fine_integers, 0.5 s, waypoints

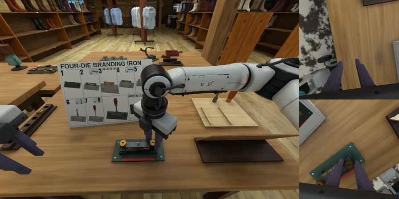R 363 -59 59, 0 0 -100, -79 -61 0, 33. L 340 310 98, 0 0 -100, 99 -13 0, 38. Base. Head -9 39. Camera 155 -13 438, 77 -12 -63, -15 -99 0
36342,-5853,5903,28161,-13875,-11,3252,34002,30990,9777,23637,20658,41,3809,0,0,0,-1553,6803

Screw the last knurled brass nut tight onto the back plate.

36352,-5852,5843,31089,4304,1,3251,34017,30980,9754,23611,20673,11,3809,10,-11,-2,-1547,6803
